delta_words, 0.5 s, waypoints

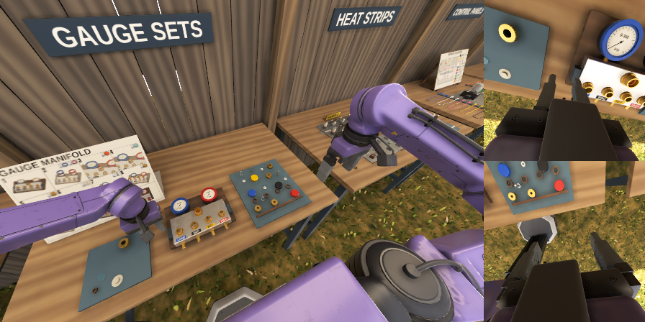R 281 371 317, 0 100 0, 92 0 40, 94. L -292 551 211, 0 100 1, 86 -1 51, 32. Base. Camera 644, 0 72 69, 100 0 0

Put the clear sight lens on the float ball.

R right 0 tipaway 0 L left 138 down 16 near 100 tipnear 1 cw 1 B500500500
